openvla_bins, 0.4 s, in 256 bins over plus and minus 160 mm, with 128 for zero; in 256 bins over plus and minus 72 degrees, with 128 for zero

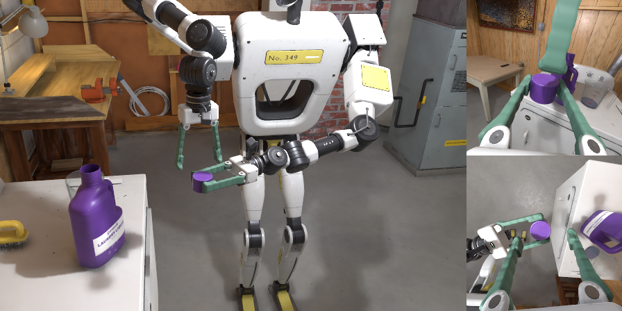R -95 13 1148, -3 90 43, -90 16 -40, 100. L -89 73 1175, -85 23 -48, -53 -40 75, 53. Camera 837, 2 -89 -46

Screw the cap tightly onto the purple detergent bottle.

134 129 127 131 120 123 207 128 128 128 128 128 128 89
